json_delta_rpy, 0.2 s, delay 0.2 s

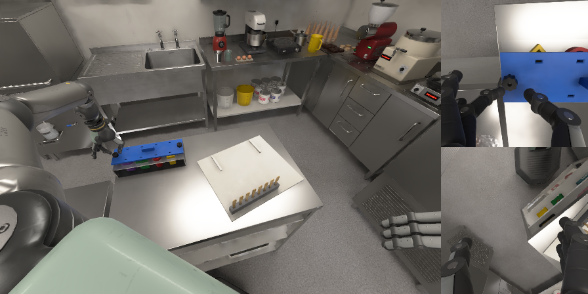R 378 -303 367, 0 0 -100, 0 100 0, 126, tips 0 -75 145, 23 74 147, 0 74 147, -23 74 147. L 406 726 129, -1 0 -100, 55 -84 0, 27, tips 0 23 144, 23 -82 143, 0 -22 146, -23 -82 143. Base. Head 25 47. Camera 127 37 754, 61 29 -74, 43 -90 0

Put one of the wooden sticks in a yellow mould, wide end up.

{"left": {"position": {"x": 1.9, "y": -54.7, "z": 1.9}, "rotation": {"roll": 0.0, "pitch": 0.3, "yaw": 9.7}, "grip": 0.18, "thumb": {"thumb_x": 0.0, "thumb_y": 0.8, "thumb_z": -1.4}, "middle": {"middle_x": 0.0, "middle_y": 5.2, "middle_z": -1.0}}}
